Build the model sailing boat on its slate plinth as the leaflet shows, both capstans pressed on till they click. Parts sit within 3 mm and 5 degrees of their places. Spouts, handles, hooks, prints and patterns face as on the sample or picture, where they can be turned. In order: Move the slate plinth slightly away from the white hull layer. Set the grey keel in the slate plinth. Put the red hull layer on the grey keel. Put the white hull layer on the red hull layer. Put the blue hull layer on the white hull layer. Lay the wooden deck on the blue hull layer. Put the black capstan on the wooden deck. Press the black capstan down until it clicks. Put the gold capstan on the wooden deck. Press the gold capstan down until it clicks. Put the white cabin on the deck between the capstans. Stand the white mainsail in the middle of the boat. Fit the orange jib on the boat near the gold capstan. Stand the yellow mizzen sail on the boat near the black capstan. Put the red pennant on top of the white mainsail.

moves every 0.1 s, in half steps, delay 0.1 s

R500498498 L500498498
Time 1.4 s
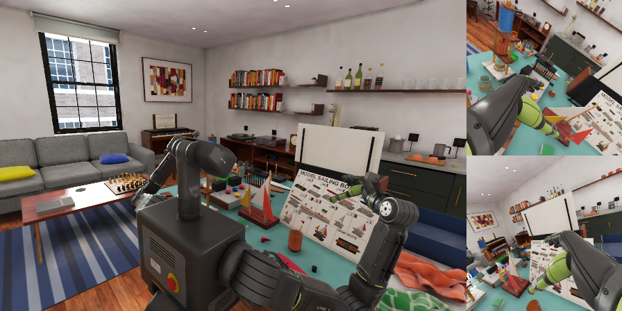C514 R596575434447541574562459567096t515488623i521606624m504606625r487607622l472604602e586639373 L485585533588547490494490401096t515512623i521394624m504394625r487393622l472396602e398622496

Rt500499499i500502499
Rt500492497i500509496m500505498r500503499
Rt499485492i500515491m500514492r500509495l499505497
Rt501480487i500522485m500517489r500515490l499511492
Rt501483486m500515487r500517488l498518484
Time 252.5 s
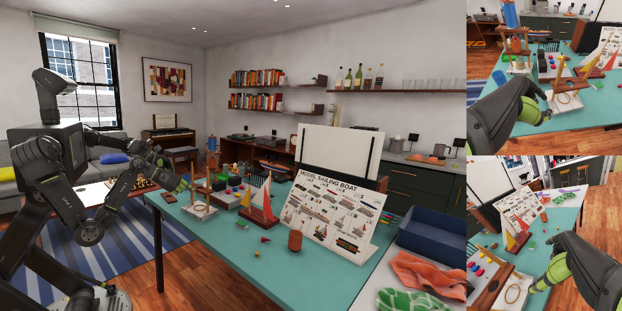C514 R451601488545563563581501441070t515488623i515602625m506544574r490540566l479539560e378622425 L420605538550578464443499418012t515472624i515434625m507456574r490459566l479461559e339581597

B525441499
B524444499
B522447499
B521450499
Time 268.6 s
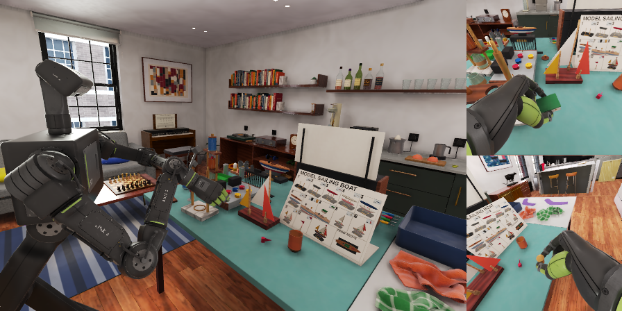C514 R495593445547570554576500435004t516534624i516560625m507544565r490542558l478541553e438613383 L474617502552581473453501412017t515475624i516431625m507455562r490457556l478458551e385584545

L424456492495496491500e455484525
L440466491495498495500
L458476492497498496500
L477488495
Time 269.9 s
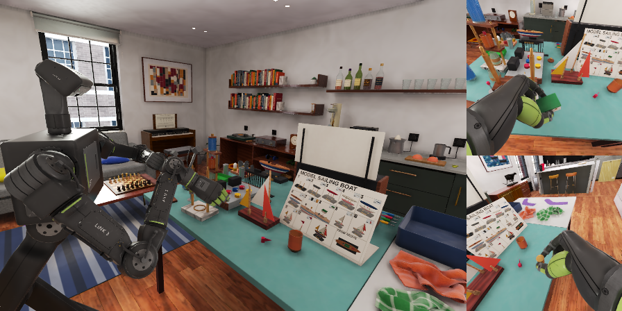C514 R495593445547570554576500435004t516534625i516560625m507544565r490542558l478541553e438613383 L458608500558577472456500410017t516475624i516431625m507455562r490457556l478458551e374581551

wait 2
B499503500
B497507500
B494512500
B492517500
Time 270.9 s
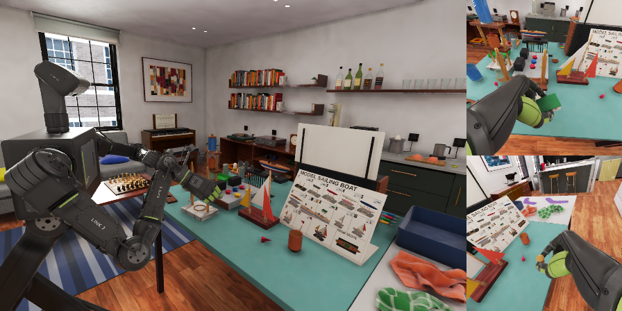C514 R487593453547570554576500435004t516534625i516560625m507544565r490542558l478541553e430613391 L451608508558577472456501410017t516475624i516431625m507455562r490457556l478458551e366581559

B481540500
B480543500
B478548500
B476551499
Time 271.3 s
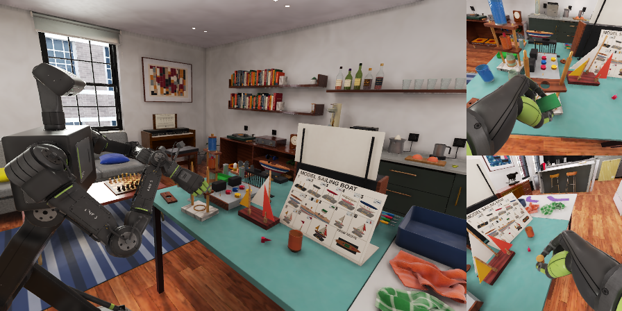C514 R474593467547570554576500435004t516534625i516560625m507544565r490542558l478541553e417613405 L438608522557577472456501410017t516475624i516431625m507455562r490457556l478458551e353581573

B475554499
B474556499
Rt499507497 B472559500
B471561500
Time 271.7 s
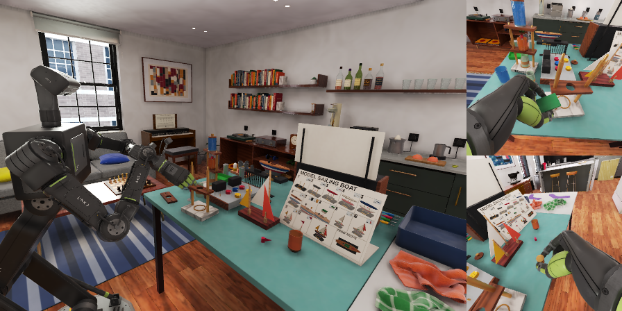C514 R456593485547570554575500434004t516534625i516560625m507544565r490542558l478541553e399613423 L420608540557577472455501410017t516475624i516431625m507455562r490457556l478458551e336581592

B470564499
B470564499
B469565500
Lt500491498 B470565500
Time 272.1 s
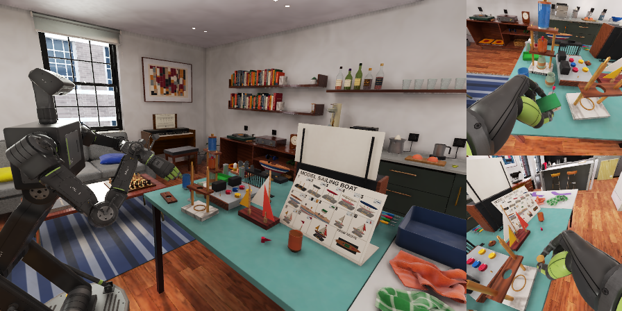C514 R435593507547570553575500434004t514534624i516560625m507544565r490542558l478541553e378613445 L399608562557577472455501411017t516475624i516431625m507455562r490457556l478458551e315581614

Rt502507499 B469566499
B470565499
B470565499
B470564499
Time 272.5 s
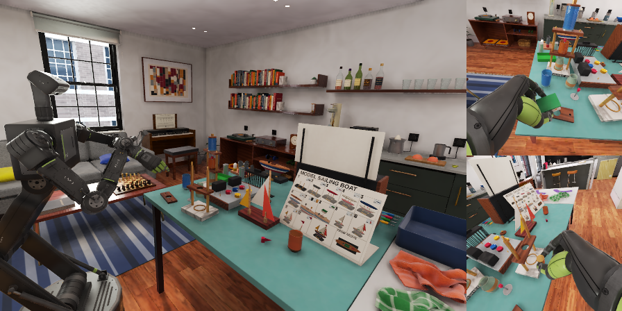C514 R413593530547570553575500434004t515534624i516560625m507544565r490542558l478541553e356613468 L378608585557577472455500411017t516475624i516431625m507455562r490457556l478458551e294581637

B470563500
B471561500
B473558499
B474556499
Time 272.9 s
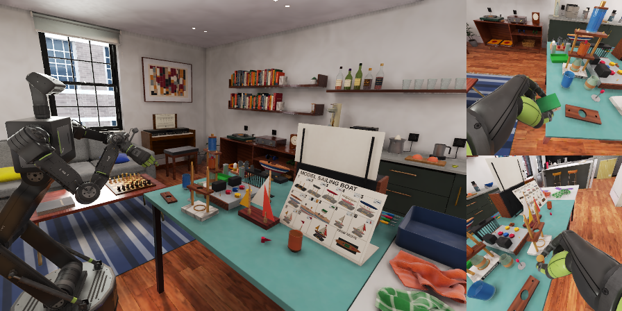C514 R392593552547570553575500434004t515534625i516560625m507544565r490542558l478541553e335613490 L357608607557577471455500411017t516475624i516431625m507455562r490457556l478458551e273581659

Rt501508498 B475556497
Rt501507498 B476551500
B477548501
B479543500
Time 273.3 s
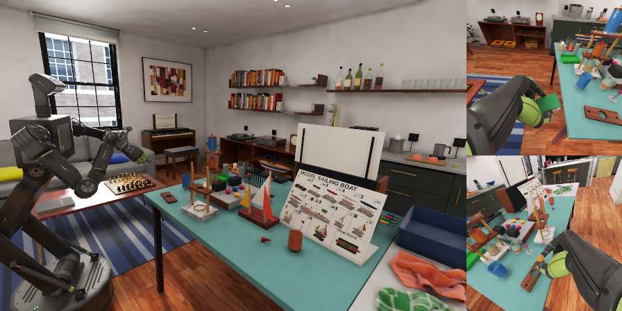C514 R376593569547570553575500434004t515534625i516560625m507544565r490542558l478541553e317612510 L340607625557577472455501411017t515475624i516431625m507455562r490457556l478458551e252579679

Rt501508498 B482538501
Rt501507498 B483535502
B486530500
B489526499
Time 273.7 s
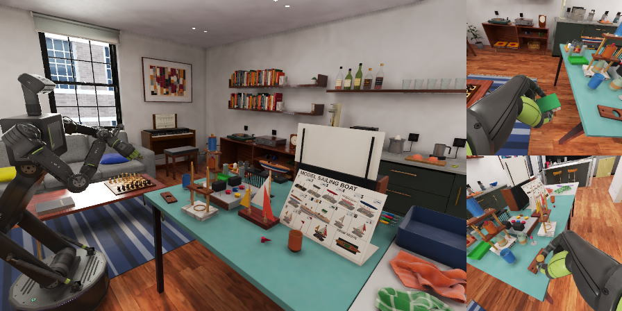C514 R361592581547570554575500434004t516534625i516560625m507544565r490542558l478541553e304612526 L326606636557577472455502411017t515475624i516431625m507455562r490457556l478458551e237579693

B491521499
B493515499
L501500492500500500500 B495510499
B497505500
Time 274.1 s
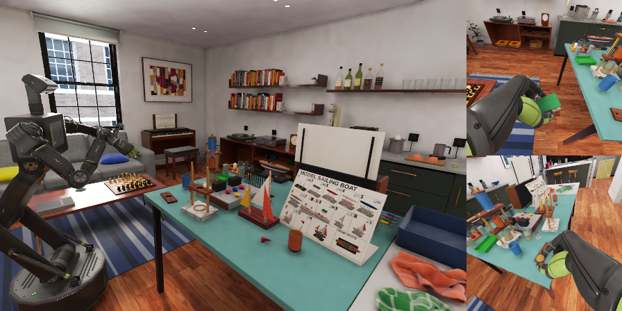C514 R354592592547570553575499434004t516534625i516560625m507544565r490542558l478541553e297612534 L319607648557577471455501411017t515475624i516431625m507455562r490457556l478458551e230579702

B500502500
B503502500
B507505499
B512508498
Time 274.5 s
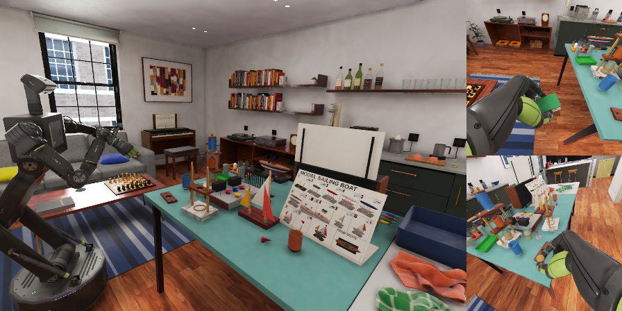C514 R354592593547570553575500434004t516534625i516560625m507544565r490542558l478541553e297612536 L318607648557577471455501411017t515475624i516431625m507455562r490457556l478458551e229579703

B516511498
L499506508 B520514498
B523516497
B527519496
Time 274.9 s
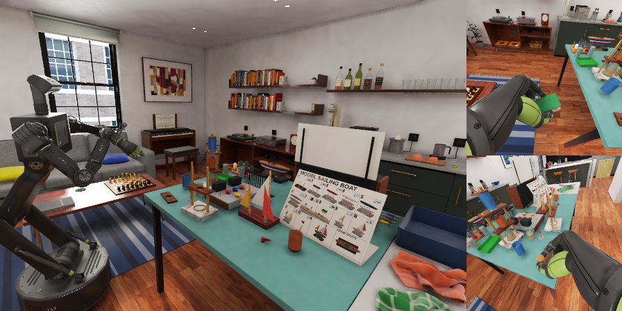C514 R359592598548570553574500433004t516534625i516560625m507544565r490542558l478541553e301612542 L323607654557577471454501411017t515475624i516431625m507455562r490457556l478458551e234579710

B530521496
B534524496
B538526495
B541529493
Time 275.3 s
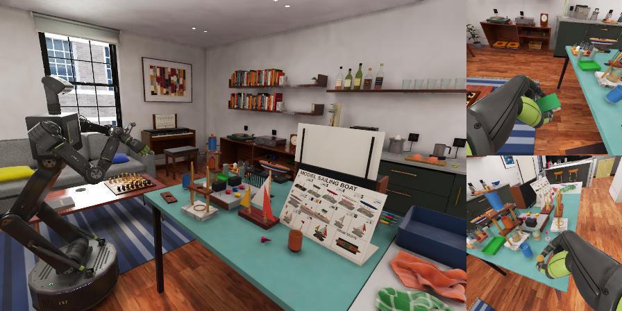C514 R369592610548570552574500433004t516534625i516560625m507544565r490542558l478541553e311612554 L334607665557577471453500412017t515475624i516431625m507455562r490457556l478458551e245579722

B542531492
B545534492
B548536492
B551538492
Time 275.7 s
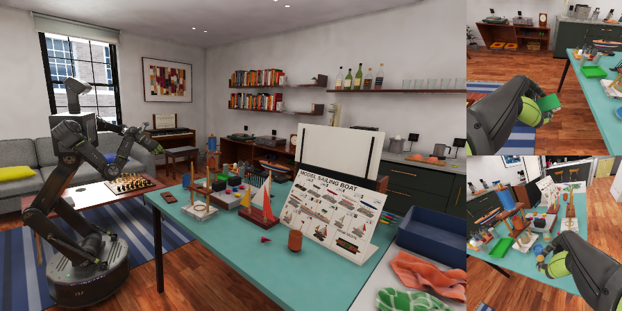C514 R384592625549570552573500431004t516534625i516560625m507544565r490542558l478541553e324612569 L350607682556577470452500412017t515475624i516431625m507455562r490457556l478458551e262579739

B553538492
B555538493
B557537495
B559538495
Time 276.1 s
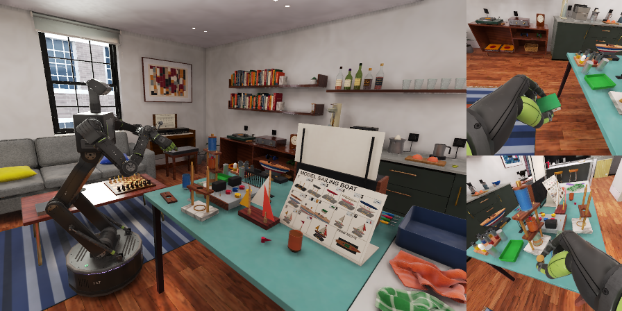C514 R401592645550570550571500429004t516534625i516560625m507544565r490542558l478541553e340613588 L369607702555577468449500414017t515475624i516431625m507455562r490457556l478458551e285580760

B560539494
B561540493
B562541493
B562542493
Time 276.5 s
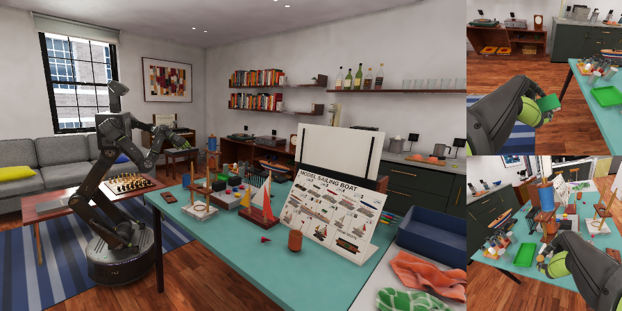C514 R422592664551570549569500428004t516534625i516560625m507544565r490542558l478541553e359613609 L391607722555577467448500415017t515475624i516431625m507455562r490457556l478458551e308580783

B562543492
B560542492
B561542492
B560542493
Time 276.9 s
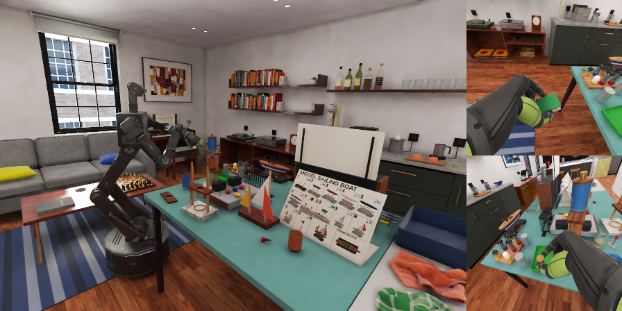C514 R445592685552570548568500426004t516534625i516560625m507544565r490542558l478541553e380613632 L415607744554577466446500416017t515475624i516431625m507455562r490457556l478458551e333580807

B559541493
B558541492
B557539492
B555538493
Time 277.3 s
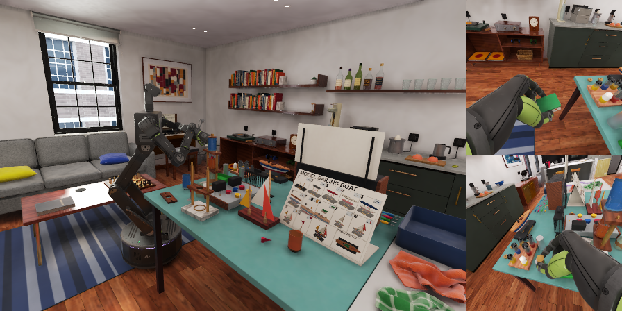C514 R466592705554570547566500425004t516534625i516560625m507544565r490542558l478541553e401613653 L438607764553577464444500417017t515475624i516431625m507455562r490457556l478458551e358580829

B553536494
B550535494
B548533494
B545531494
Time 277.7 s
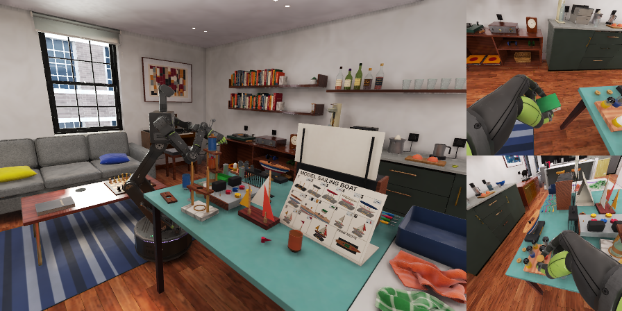C514 R487592722554570546564500423004t516534625i516560625m507544565r490542558l478541553e420613671 L459607782552577463442500418017t515475624i516431625m507455562r490457556l478458551e380580848

B542529494
B539527495
B536525495
B533523496
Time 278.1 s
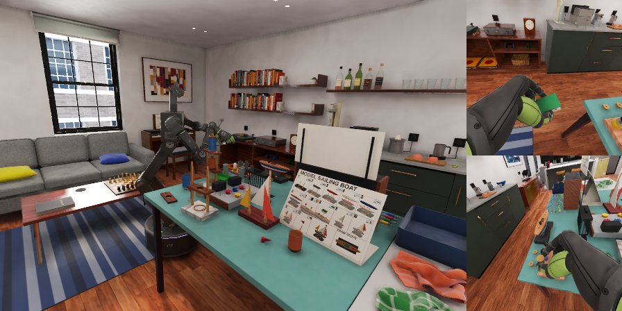C514 R503592736555570545563500422004t516534625i516560625m507544565r490542558l478541553e435613686 L477607796552577462441500419017t515475624i516431625m507455562r490457556l478458551e399580863

B529520496
B525518497
B521515497
B517512498
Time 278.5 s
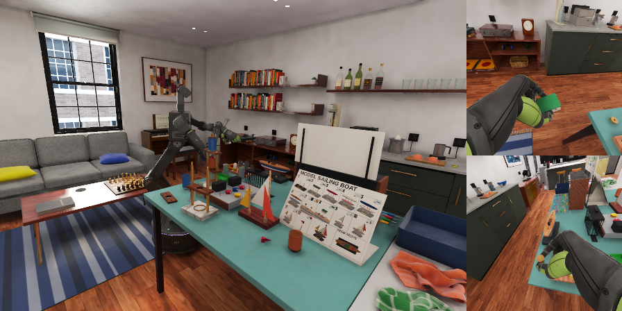C514 R514592745556570544562500422004t516534625i516560625m507544565r490542558l478541553e446613696 L489607806551577462440500420017t515475624i516431625m507455562r490457556l478458551e412580874

B514509498
B510507499
B506504499
hold
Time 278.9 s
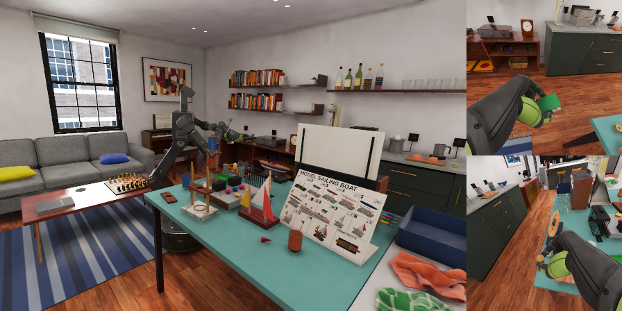C514 R520592749556570544562500421004t516534625i516560625m507544565r490542558l478541553e452613701 L495607810551577461439500420017t515475624i516431625m507455562r490457556l478458551e419580879

hold
R496500501 L496500501
B503500495
R499502504 B510501484
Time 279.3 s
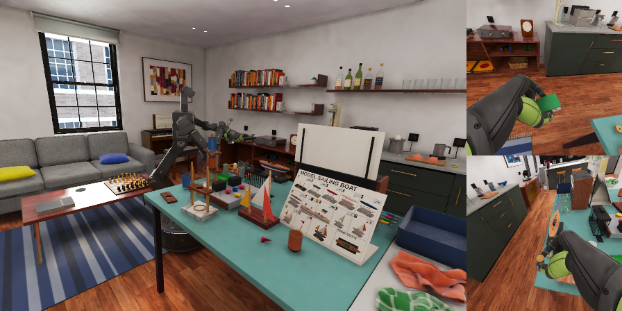C514 R520592749556570544562500421004t516534625i516560625m507544565r490542558l478541553e452613701 L495607810551577461439500421017t515475624i516431625m507455562r490457556l478458551e419580879

B519501470
B528500458
B535500447
B540500437
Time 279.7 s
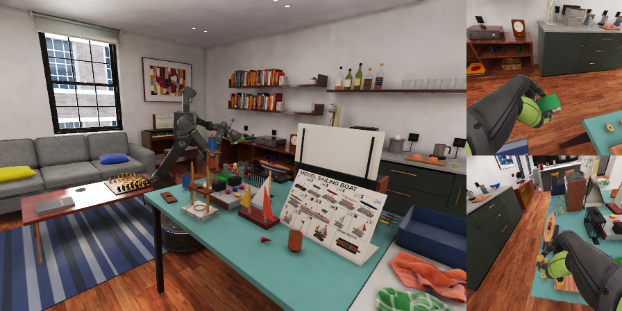C514 R526592740560570539555500416004t516534625i516560625m507544565r490542558l478541553e455613697 L506607802548577457433500426017t515475624i516431625m507455562r490457556l478458551e436580877

B544499431
B546498427
B546498426
B545499428
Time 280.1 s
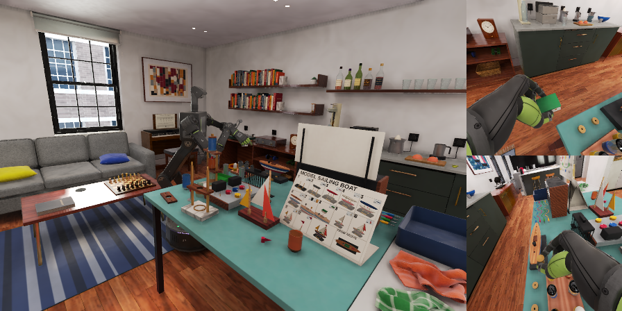C514 R539592712566570526537500407004t516534625i516560625m507544565r490542558l478541553e459613685 L532607778538577449419500441017t515475624i516431625m507455562r490457556l478458551e478580865

B541500436
B536500443
B529499453
B522500464
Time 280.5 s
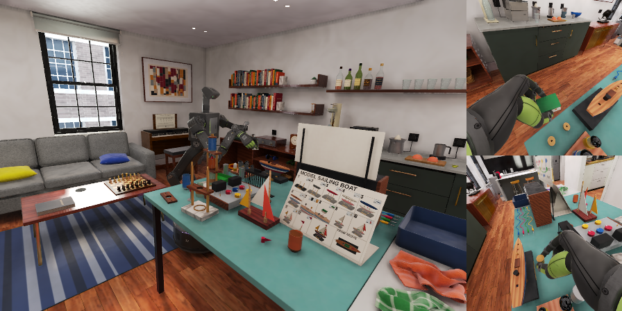C514 R546593684570571513518500402004t516534625i516560625m507544565r490542558l478541553e460614671 L553608749527577442409499458017t515475624i516431625m507455562r490457556l478458551e517580843

B513500478
hold
hold
hold
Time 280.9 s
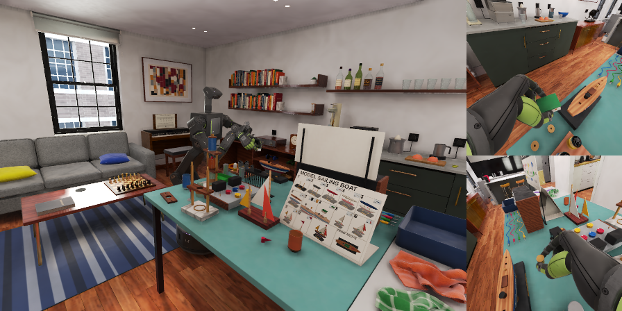C514 R545593672571570507510500401004t516534625i516560625m507544565r490542558l478541553e459614666 L557607737522577440406500465017t515475624i516431625m507455562r490457556l478458551e529580834

L494502499
hold
hold
hold
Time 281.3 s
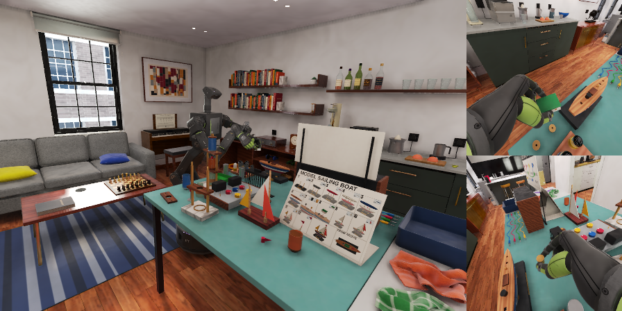C514 R545592673571570507510500401004t516534625i516560625m507544565r490542558l478541553e460613666 L556607738523577440406500465017t515475624i516431625m507455562r490457556l478458551e529580834

hold
hold
hold
R504506501 L496500501500500500500
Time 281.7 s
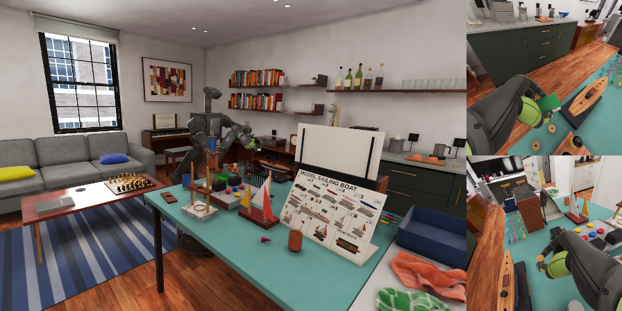C514 R545592673571570507510500401004t516534625i516560625m507544565r490542558l478541553e460613666 L556607738523577440406500465017t515475624i516431625m507455562r490457556l478458551e529580834

R519512503
R539520506500502500500
R558528509498504500500
R573536515498504500500t500508497
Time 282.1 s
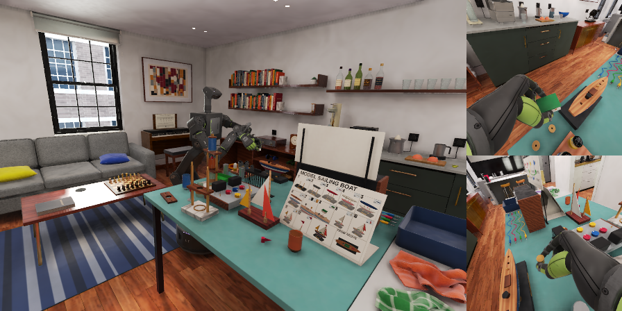C514 R550595673571570507510500400004t516534625i516560625m507544565r490542558l478541553e461613668 L557607738522577440406500465017t515475624i516431625m507455562r490457556l478458551e529580834

R579540516498504498500t500510497i501492498m500501499r500500499l501500499e549474529
R583540515498504498500t501511497i502490497r500501499e553466530
R583540515496504499500t502512496i502488496m500501498r500501498e560458531
R583540515496504499500t502513496i502486495e566442520
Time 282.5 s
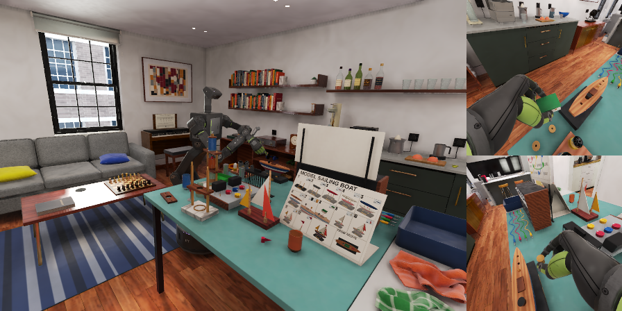C514 R568603676571571504507499400003t515535624i516560626m507545564r490542557l479541552e469610674 L557607738523577440406500465017t515475624i516431625m507455562r490457556l478458551e529580834

R579542514498504500500t502514495i502485495l500501499e571426511
R562544509498504500500e562428509
R541544506e549440515
R519536503500500498500e535458515
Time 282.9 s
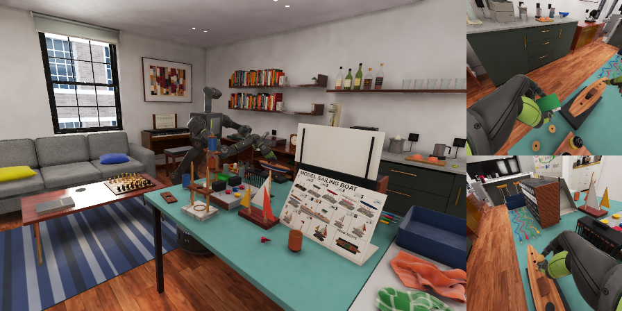C514 R586613680570571500504496400003t515535624i516560625m507545563r490543556l478542551e479600676 L557607738523577440406500465017t515475624i516431625m507455562r490457556l478458551e529580834

R502524502e524470512
R494510501t501512496i502488496
Rt501507498i501492498
R495492507502498498500t501506498i501494498l500499501
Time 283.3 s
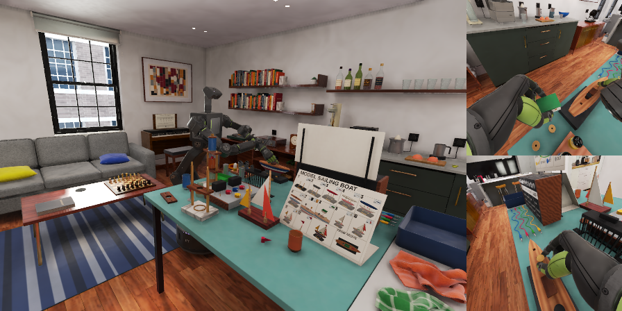C514 R589620679570571499503496400003t515535624i516560626m507545563r490543556l478542551e480597675 L557607738523577440406500465017t515475624i516431625m507455562r490457556l478458551e529580834

Rm500499501r500500501
Ri501493498m500499502
Rr500499501
R495494507
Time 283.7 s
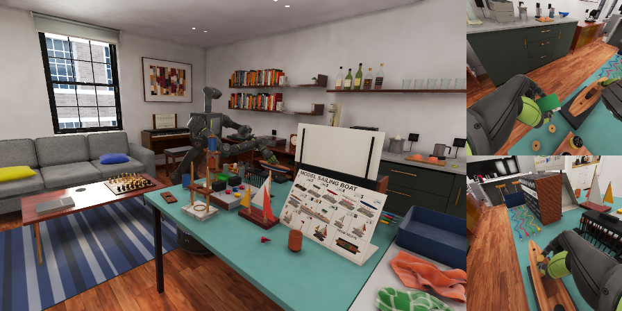C514 R589620679570571499503496400004t515534624i516560625m507544564r490543557l478541552e480598675 L557607738522577440406500465017t515475624i516431625m507455562r490457556l478458551e529580834

R495494509
hold
hold
hold
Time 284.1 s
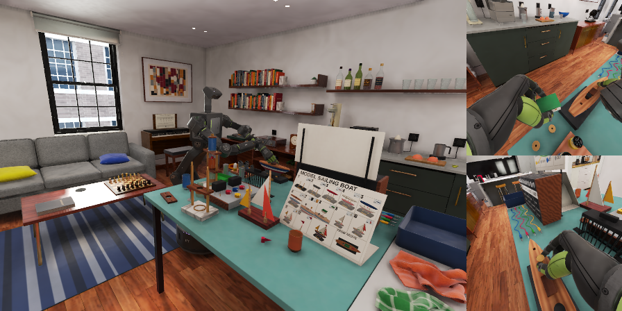C514 R589620680570571499503496400003t515534624i516560626m507544565r490542557l478541552e480598675 L557607738523577440406500465017t515475624i516431625m507455562r490457556l478458551e529580834

R495492509499498496500
R496492511497498496500e525472516
R496492513497498494500e527472516
R498490510497500494500e525470516
hold
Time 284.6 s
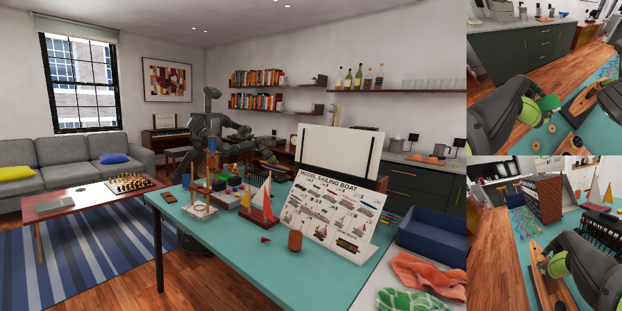C514 R589620680571570498503495400003t515534624i516560626m507544565r490542557l478541552e481597675 L557607738523577440406500465017t515475624i516431625m507455562r490457556l478458551e529580834

R497492507500498498500
hold
hold
R493498507
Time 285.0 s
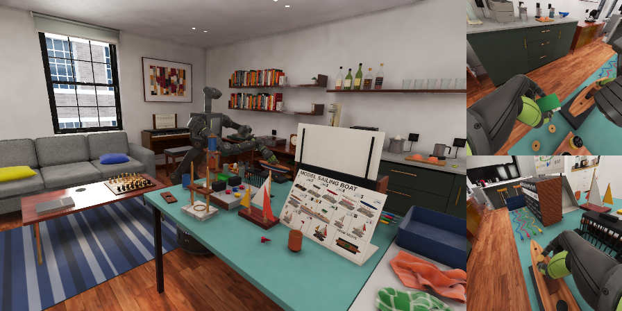C514 R590619681572569497502494400003t515534624i516560626m507544565r490542557l478541552e482596674 L557607738523577440406500465017t515475624i516431625m507455562r490457556l478458551e529580834

R493502507e519480519
R495504507e521476517
R497504507e521476519
R495508507e521478521
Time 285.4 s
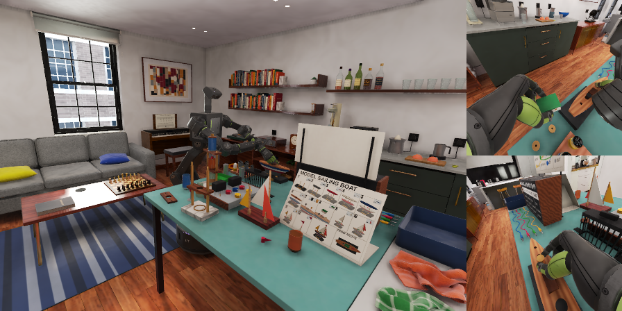C514 R590621681572569497502494400003t515534624i516560626m507544565r490542557l478541552e482595674 L557607738523577440406500465017t515475624i516431625m507455562r490457556l478458551e529580834

R493506507e520480521
R495500507e520482523
hold
hold
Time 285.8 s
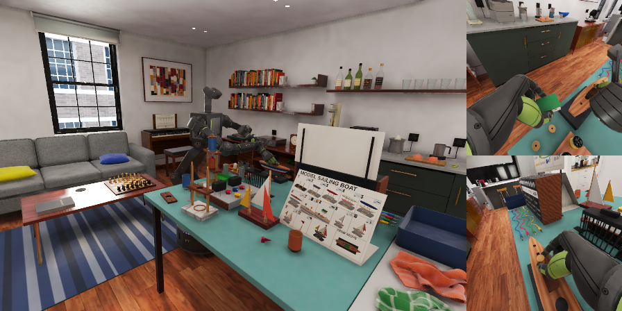C514 R590623681572569497502494400003t515534624i516560626m507544565r490542557l478541552e482594673 L557607738522577440406500465017t515475624i516431625m507455562r490457556l478458551e529580834

hold
Rt501503499i501496499
Rt500501500i500499500
Rt500498500i500502500
Rt500496500i499504500
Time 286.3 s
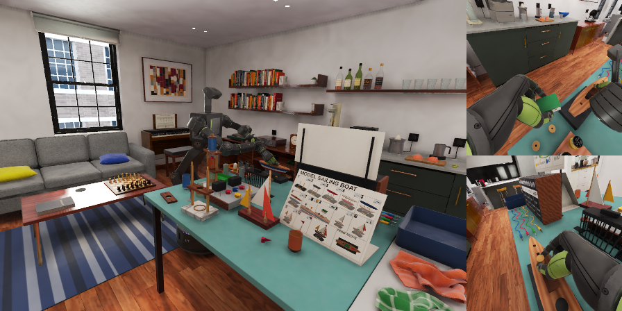C514 R590623681572569497502494400005t515533624i516561626m507544565r490542557l478541552e482594673 L557607738523577440406500465017t515475624i516431625m507455562r490457556l478458551e529580834

Rt500496500i499505500
hold
Rm500501503r500500502l501498502
Rt500499500m500500504r500497504l501497503
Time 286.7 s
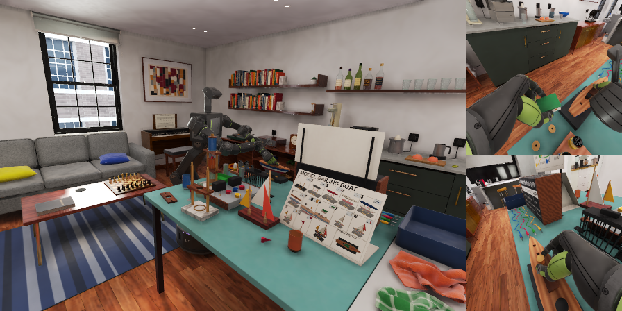C514 R590623681572569497502494400011t515529624i515566626m507544565r490542557l478541552e482594673 L557607738523577440406500465017t515475624i516431625m507455562r490457556l478458551e529580834

R493488509r500499506l501499505
R495480509t500499500m499500503r500499505l500500504e521474521
R497474509e525466518
R497470509m500500502r500500502l500500502e525466516
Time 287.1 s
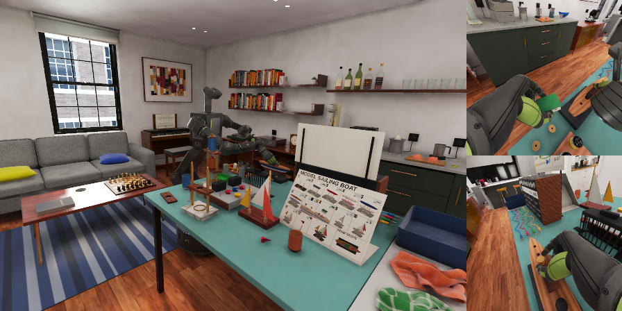C514 R590622681572570497502494400012t515529624i515566626m506544569r490540563l479539557e482593672 L557607738523577440406500465017t515475624i516431625m507455562r490457556l478458551e529580834

R494474513m500500502r500500502l500500502e525472520
R495480521m500500502e525476529
R494488527m500500502e526478534
R494494529500500500500m500500502e526476538
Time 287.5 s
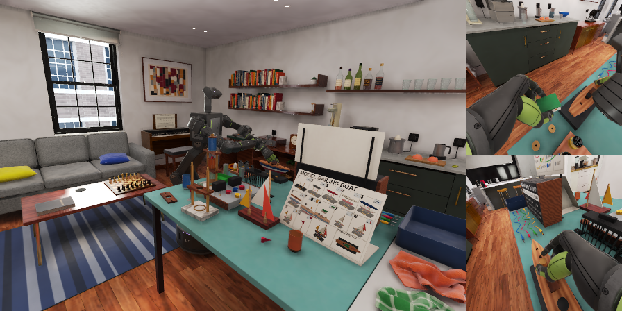C514 R590618683572569497502494400012t515528624i515566626m506544571r490540566l478539559e484589671 L557607738522577440406500465017t515475624i516431625m507455562r490457556l478458551e529580834

R495496523m500500502e524478539
hold
R493496509m500500502
hold
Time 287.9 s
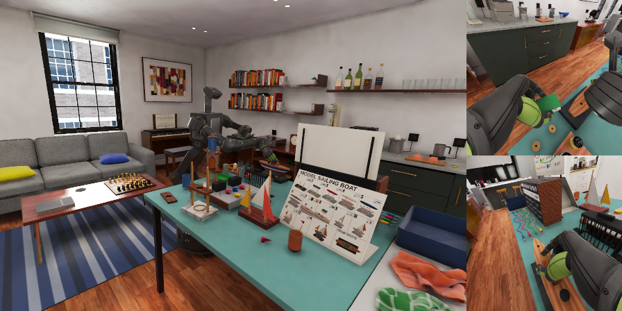C514 R590618686572570496501493400012t515528624i515566626m506544574r490540566l478539559e486587673 L557607738523577440406500465017t515475624i516431625m507455562r490457556l478458551e529580834

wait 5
R493502507
R491506507e516486526
R493508509500498500500e518482527
R495508509i500499499e519484531
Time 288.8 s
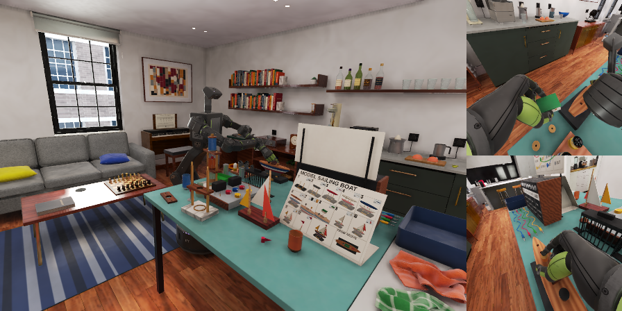C514 R590619686572570496501493400012t515528624i515566626m507544575r490540566l478539559e486587672 L557607738523577440406500465017t515475624i516431625m507455562r490457556l478458551e529580834

R498512510e517488534
R498516514e513490534
R499520516e514492536
R499520516e514490536
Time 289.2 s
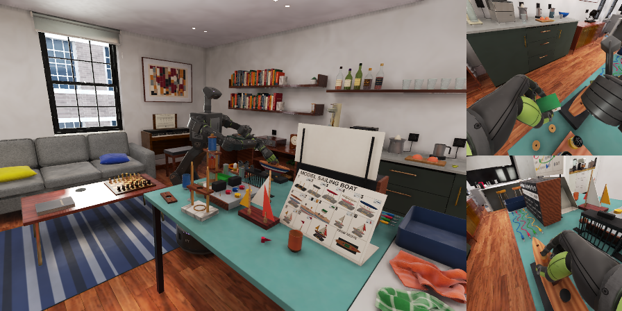C514 R590620685572569495500492400011t515528624i516564625m507544575r490540566l478539559e487584673 L556607738523577440406500465017t515475624i516431625m507455562r490457556l478458551e529580834

R497520519i498503501
R497520521
Ri497505502
Ri497505502
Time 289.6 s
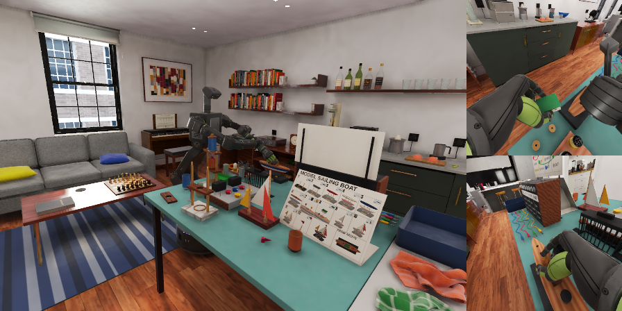C514 R590620685572569493499491400011t515528624i516563624m507544575r490540566l478539559e488583673 L556607738523577440406500465017t515475624i516431625m507455562r490457556l478458551e529580834

R497520519i497506502
R495516517i497506502
R494510515i497507502
R492502511i497506502
R489496508
